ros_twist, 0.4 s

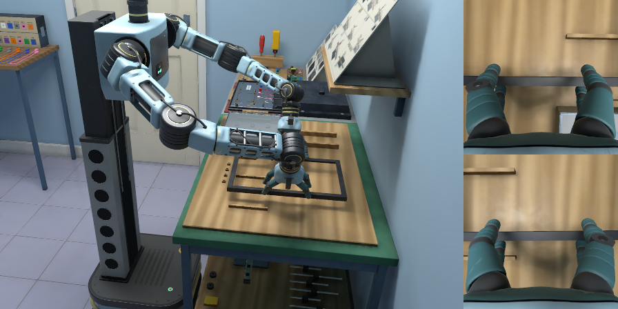R 570 -251 66, -1 49 -87, 100 1 0, 112, tips 19 -66 131, 19 67 131, -19 66 131, -19 -67 131. L 567 -28 65, 1 -49 -87, -100 -1 0, 112, tips 19 66 131, 19 -66 131, -19 -66 131, -19 66 131. Base. Camera 538 -1377 777, -11 87 -47, 99 13 2

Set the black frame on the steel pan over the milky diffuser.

right_twist: {linear: {x: -0.001, y: 0.001, z: 0.059}, angular: {x: 0.00, y: 0.00, z: 0.00}}
right_gripper: {position: 0.112}
right_thumb: {thumb_x: 0.000, thumb_y: 0.000, thumb_z: 0.000}
right_index: {index_x: 0.000, index_y: 0.000, index_z: 0.000}
right_middle: {middle_x: 0.000, middle_y: 0.000, middle_z: 0.000}
right_ring: {ring_x: 0.000, ring_y: 0.000, ring_z: 0.000}
left_twist: {linear: {x: -0.001, y: 0.000, z: 0.062}, angular: {x: 0.00, y: 0.00, z: 0.00}}
left_gripper: {position: 0.112}
left_thumb: {thumb_x: 0.000, thumb_y: 0.000, thumb_z: 0.000}
left_index: {index_x: 0.000, index_y: 0.000, index_z: 0.000}
left_middle: {middle_x: 0.000, middle_y: 0.000, middle_z: 0.000}
left_ring: {ring_x: 0.000, ring_y: 0.000, ring_z: 0.000}
cmd_vel: {linear: {x: 0.000, y: 0.000}, angular: {z: 0.000}}
